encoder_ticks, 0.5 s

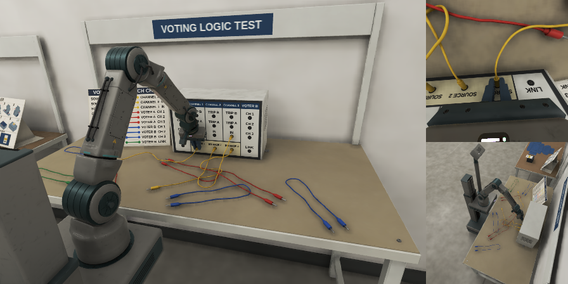R joints 9 27 -1 107 19 18 -28, 644 -79 49, 48 1 -88, -2 100 0, 10. Torso joints 454. Base. Camera -413 -493 544, 88 28 -39, 29 -96 -4
2154,2359,2041,3269,2264,2253,1733,10,454,0,0,2048

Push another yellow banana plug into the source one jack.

2163,2356,2052,3275,2271,2245,1727,22,454,0,0,2048
